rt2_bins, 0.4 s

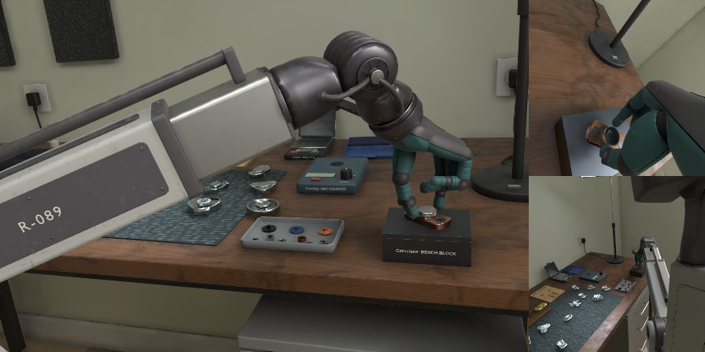R 506 -469 65, 0 1 -100, 81 -58 0, 13, tips 15 25 122, 16 69 122, 7 37 87, -9 32 79, -18 32 70. Base. Camera -171 -635 348, 81 50 -31, 49 -86 -10

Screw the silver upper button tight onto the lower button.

0 128 128 128 128 128 128 251 116 136 128 139 121 128 128 128 128 128 128 128 128 128 128 128 128 128
